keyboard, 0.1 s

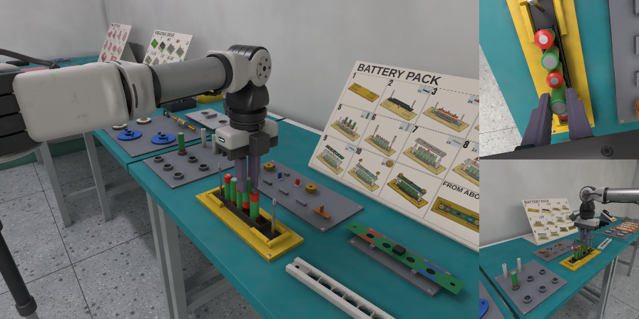R 12 325 543, 0 100 -2, 80 1 60, 17. Base. Camera 409, -1 45 89, 100 1 0

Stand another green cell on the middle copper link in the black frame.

> f2 x6
